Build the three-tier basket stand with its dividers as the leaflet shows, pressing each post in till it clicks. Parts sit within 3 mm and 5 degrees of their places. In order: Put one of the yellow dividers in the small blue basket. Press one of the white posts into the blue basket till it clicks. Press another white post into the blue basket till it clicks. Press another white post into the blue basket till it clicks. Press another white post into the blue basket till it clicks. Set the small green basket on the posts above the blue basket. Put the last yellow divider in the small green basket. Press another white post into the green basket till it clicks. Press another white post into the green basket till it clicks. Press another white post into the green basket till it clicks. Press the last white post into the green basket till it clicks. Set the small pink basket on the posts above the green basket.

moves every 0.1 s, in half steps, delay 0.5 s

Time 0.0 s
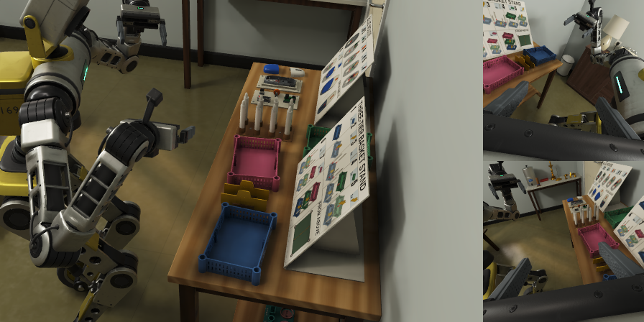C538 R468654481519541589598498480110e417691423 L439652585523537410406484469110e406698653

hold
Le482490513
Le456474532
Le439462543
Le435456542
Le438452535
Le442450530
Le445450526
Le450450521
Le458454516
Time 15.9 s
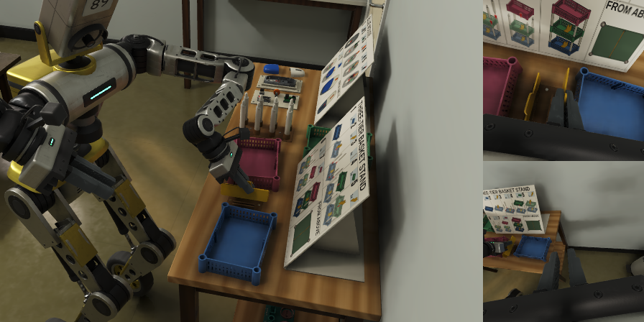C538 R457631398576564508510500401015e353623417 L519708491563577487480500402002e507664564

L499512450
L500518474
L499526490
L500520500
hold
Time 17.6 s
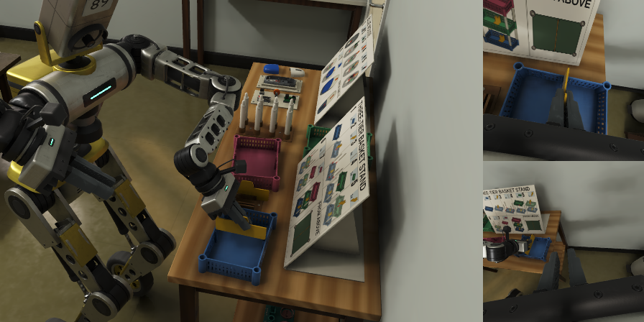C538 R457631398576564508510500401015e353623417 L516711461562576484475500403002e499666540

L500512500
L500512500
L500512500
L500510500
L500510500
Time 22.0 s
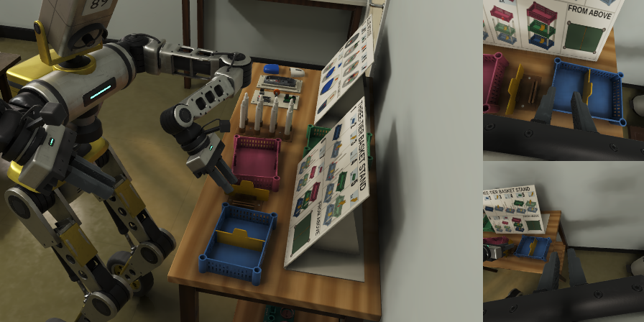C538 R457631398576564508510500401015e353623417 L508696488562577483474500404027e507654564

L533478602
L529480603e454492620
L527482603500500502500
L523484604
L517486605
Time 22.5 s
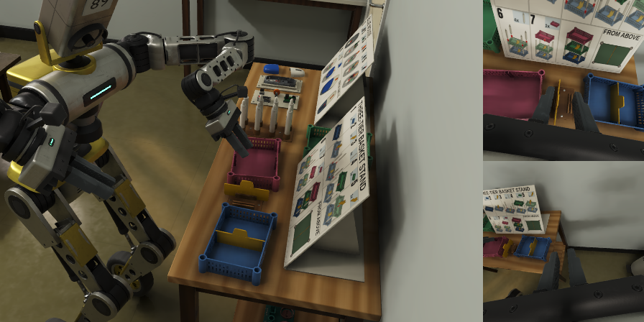C538 R457631398576564508510500401015e353623417 L517689514561578483473500404031e506652595

L513486605502500502500
L509488606
L503492609
L495496610
L491498608500500502500
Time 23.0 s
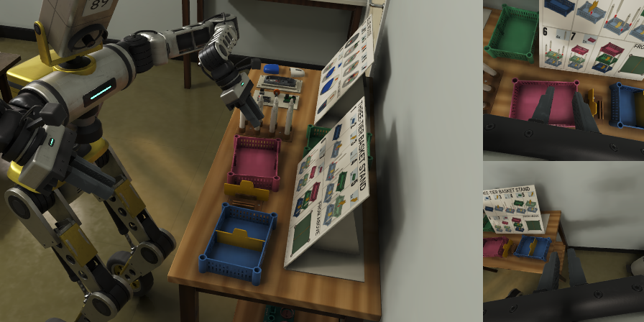C538 R457631398576564508510500401015e353623417 L524684542560578483473500404031e489653625

L485502605e381522543
L476508604
L468518600500502500500
L465530594
L469542577e393520499
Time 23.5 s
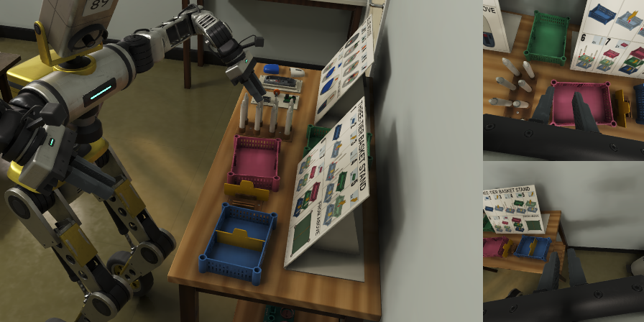C538 R457631398576564508510500401015e353623417 L525681571559579483473500404031e461656645

L474550556e422520491
L486548530
L496542513
L501526504
hold
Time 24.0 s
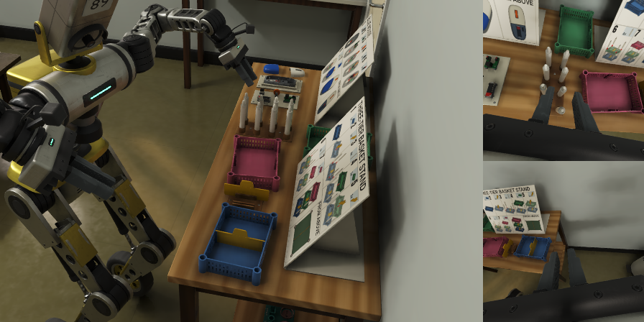C538 R457631398576564508510500401015e353623417 L518686597559579483472500404031e428662650

hold
L506514499
L512528498
L516542498
L518552497500498500500e518506501
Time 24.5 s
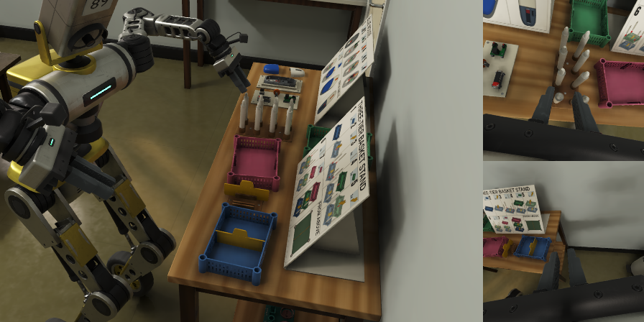C538 R457631398576564508510500401015e353623417 L515696603559579483472500404031e422664649

L514554498
L508548501
L502540502
L500532500
L500518500
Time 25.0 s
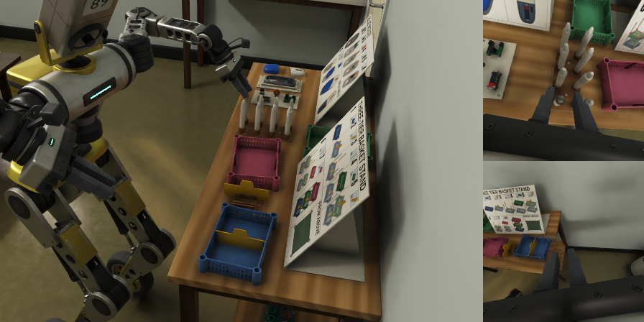C538 R457631398576564508510500401015e353623417 L518703603559579483472500404031e425663649

hold
L500500500
L500500500500500500469
hold
hold
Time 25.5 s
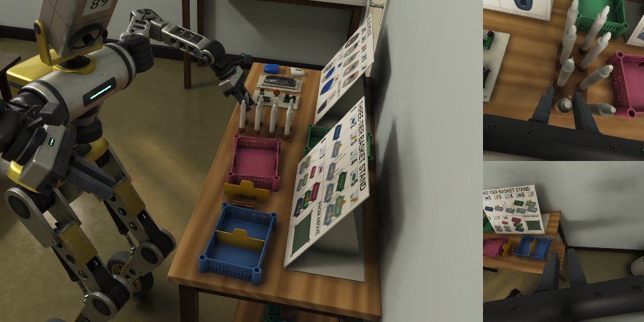C538 R457631398576564508510500401015e353623417 L520714603559579484473500404031e426664649

hold
hold
hold
L500482500
L500460500
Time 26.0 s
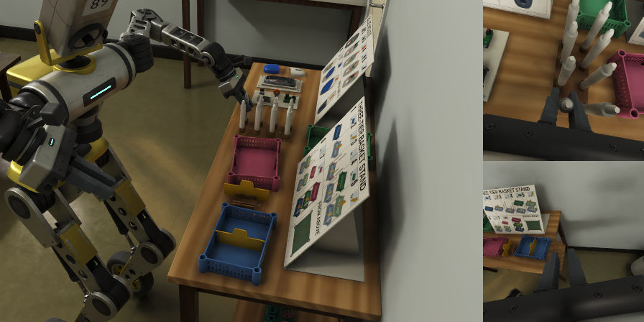C538 R457631398576564508510500401015e353623417 L520714603559579484473500404016e426664649

L500442498e500500500
L503428495e508502501
L508412489500502500500e523500503
L513404476500506500500e543492504
L516412455500508500500e565490503
L517428437500508500500e583486498
L514448415500508500500e594480493
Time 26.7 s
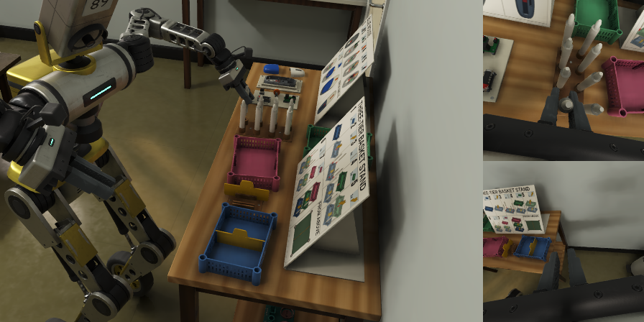C538 R457631398576564508510500401015e353623417 L520703603559579484473500404016e426664650

L510466400500510500500e601480486
L509480390500512500500
L506492388500512500500
L502500387500512500500
L500504387498512500500
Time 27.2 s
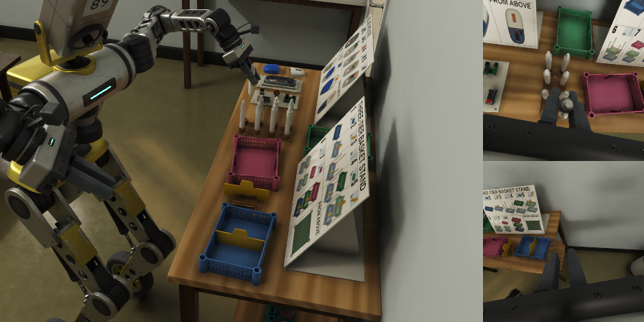C538 R457631398576564508510500401015e353623417 L523682589557579480467500406016e444660649

L500508387498512500500
L500508387500514498500
L498512387500514500500e586486423
L498514387500514500500e577482418
L498514387498514500500
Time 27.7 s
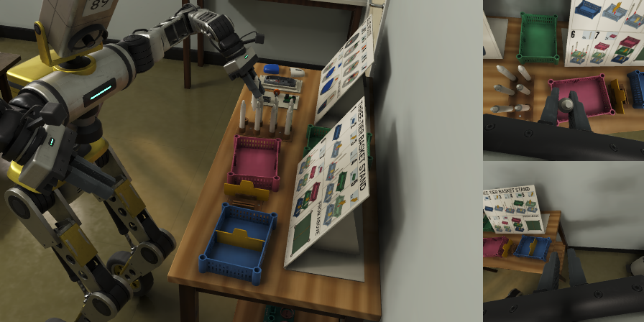C538 R457631398576564508510500401015e353623417 L525680559555580474457500410016e473655639

L498514387498514500500
L498516389500514500500
L498516389500514498500
L498518389498514498500
L500518389498514500500e527502403
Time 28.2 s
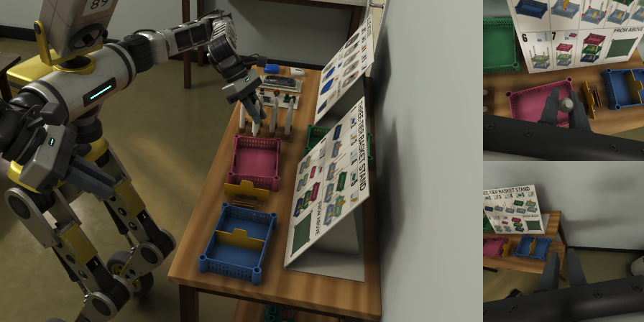C538 R457631398576564508510500401015e353623417 L524683528551580467446500416016e495651618

L500518389500514500500e520502400
L500518389500512500500e513500403
L500518389498512498500e505504406
L503518391498512498500e498510403
L503516391500512500500
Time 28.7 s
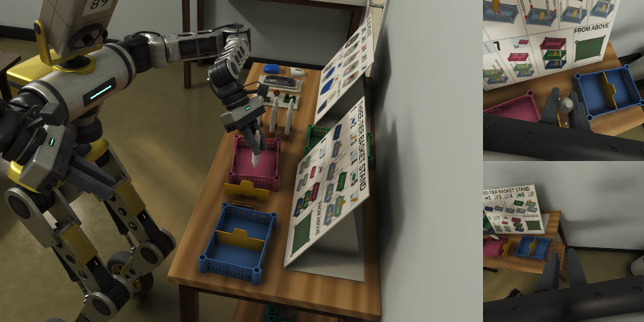C538 R457631398576564508510500401015e353623417 L524688498546580461436500423016e507651591

L503518391500510500500
L505520390498510498500
L505520390498508498500
L505518394
L506518400500502500500
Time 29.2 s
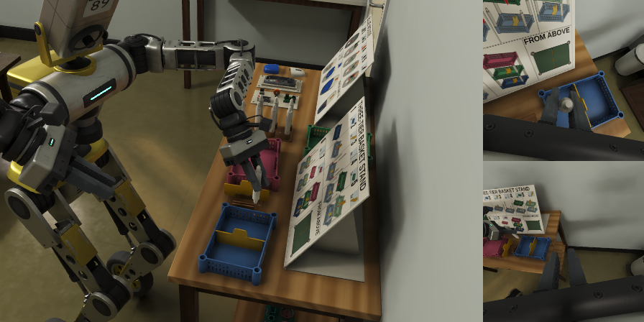C538 R457631398576564508510500401015e353623417 L524693468542580456428500431016e507653564

L506516416
L507514438498502498500
L505518467
L505526491
L504520501
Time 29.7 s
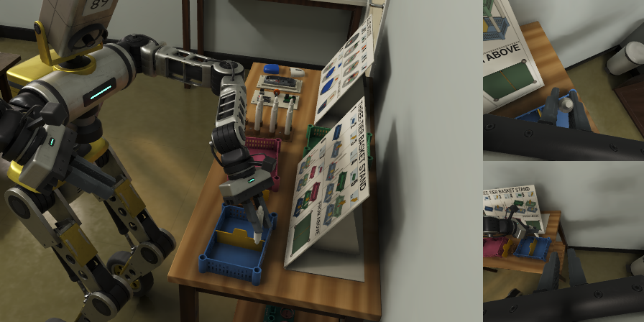C538 R457631398576564508510500401015e353623417 L524698440539580454424500435016e497656537

hold
hold
hold
hold
L502500502
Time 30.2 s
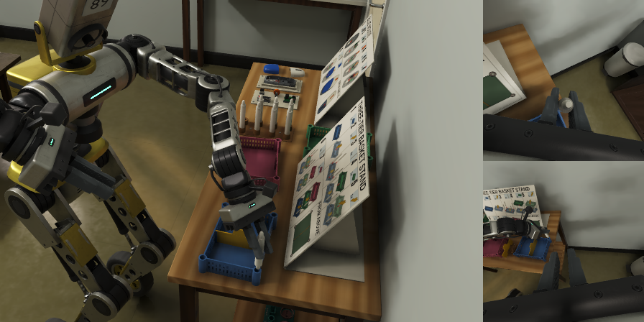C538 R457631398576564508510500401015e353623417 L525703431539579453423500436016e491659528

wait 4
L496504501
L494508501
L496510501
L498512500
L500512500
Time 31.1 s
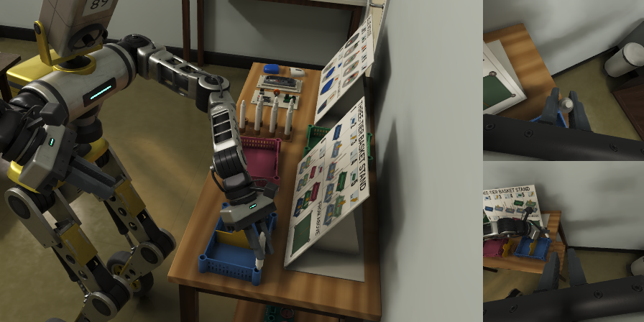C538 R457631398576564508510500401015e353623417 L525703431539579453423500436016e491659528

L500512500
L500510500
L500512498
L500512498
L500512500
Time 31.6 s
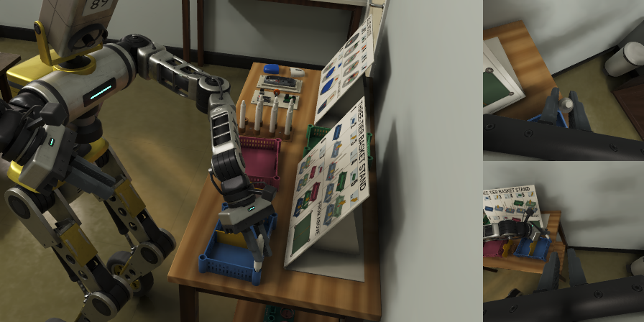C538 R457631398576564508510500401015e353623417 L525706431539579453423500436016e491661528

L500514500
L500520500
L500524500
L500530500
L500532500
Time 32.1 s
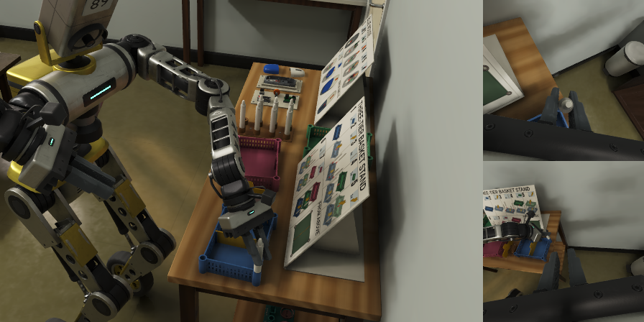C538 R457631398576564508510500401015e353623417 L525708431539579453423500436016e491662528

L500538500
L502504498
L500504500
hold
hold
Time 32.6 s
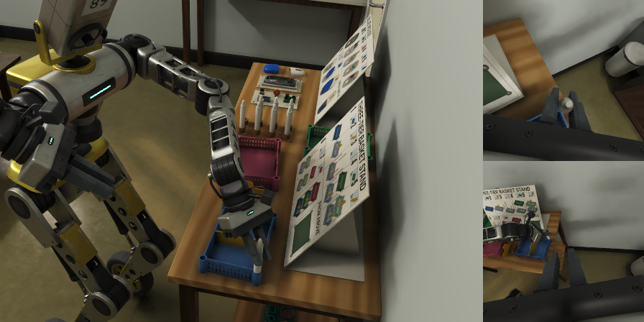C538 R457631399576564508510500401015e353623417 L525708431540578452423500436016e491662528

hold
hold
L498502502502500502510
hold
hold
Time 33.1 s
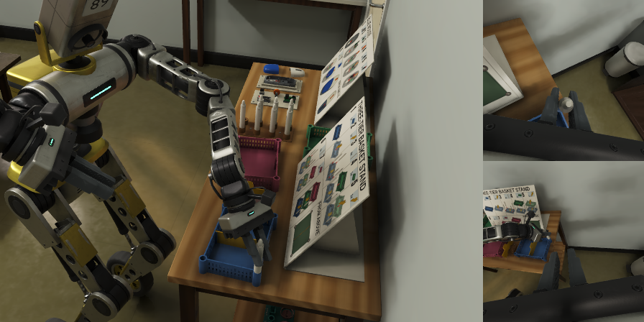C538 R457631398576564508510500401015e353623417 L525709431540579452423500436016e491662528

hold
hold
hold
L500496502
L493484509
